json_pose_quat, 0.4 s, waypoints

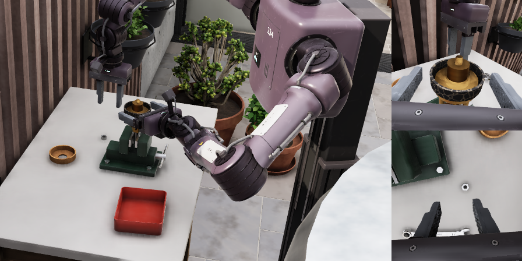R 489 -257 943, 0 0 -100, 89 -46 0, 46. L 422 -136 976, 49 -85 -17, -87 -50 0, 100. Base. Camera 662 1371 1839, -22 -83 -51, -97 21 9
{"right": {"position": [0.489, -0.257, 0.943], "rotation": [0.001, 0.854, 0.521, 0.001], "gripper": 0.046}, "left": {"position": [0.422, -0.136, 0.976], "rotation": [0.323, 0.664, -0.381, 0.556], "gripper": 0.100}, "base": [0.000, 0.000, 0.000]}

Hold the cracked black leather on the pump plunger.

{"right": {"position": [0.461, -0.207, 1.016], "rotation": [-0.002, 0.903, 0.430, -0.001]}, "left": {"position": [0.424, -0.141, 0.975], "rotation": [0.319, 0.666, -0.384, 0.555], "gripper": 0.066}}
